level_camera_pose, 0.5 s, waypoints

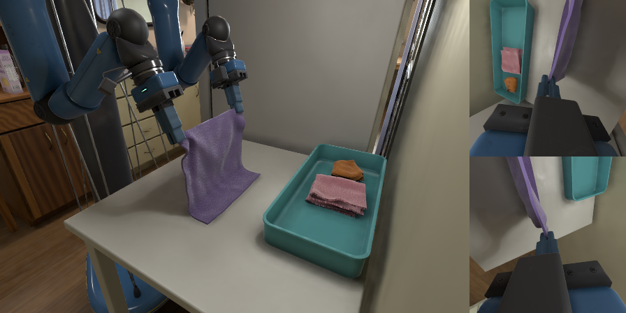R -122 210 506, 37 90 -23, 76 -44 -47, 3. L 7 210 712, 26 88 -40, -76 44 47, 3. Base. Camera 1218, 0 45 89, 100 0 0
R470552377537590477576456453003 L502552428526588460424544547003 B500500500

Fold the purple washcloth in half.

R452571388520597488583476449002 L484571439509595470418524552000
